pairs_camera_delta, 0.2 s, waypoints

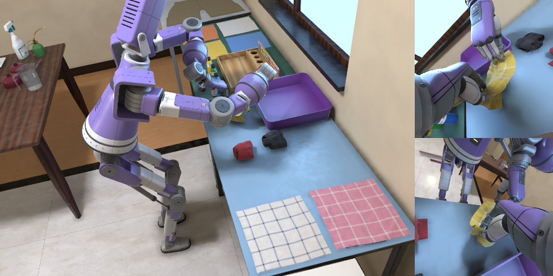R 171 -141 1619, 14 73 67, -89 -21 40, 0, tips 15 44 123, 21 58 125, 4 55 125, -12 51 122. L 64 -179 1680, 11 70 71, -95 28 -12, 0, tips 15 -42 123, 21 -57 125, 4 -56 125, -13 -51 122. Base. Camera 1876, -13 -74 -66

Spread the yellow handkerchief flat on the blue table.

R: position x=+0 y=-19 z=-14 rotation rx=+0.3 ry=+4.9 rz=+4.4 thumb thumb_x=+1 thumb_y=+7 thumb_z=-2 index index_x=+0 index_y=-7 index_z=-2 middle middle_x=+0 middle_y=-3 middle_z=-2 ring ring_x=+0 ring_y=-1 ring_z=+0 | L: position x=+8 y=-30 z=-3 rotation rx=-0.3 ry=+4.8 rz=+3.8 thumb thumb_x=+1 thumb_y=-8 thumb_z=-3 index index_x=+0 index_y=+7 index_z=-2 middle middle_x=+0 middle_y=+2 middle_z=-1 ring ring_x=+0 ring_y=+0 ring_z=+0 | base forward=+0 left=+0 turn_left=+0.0
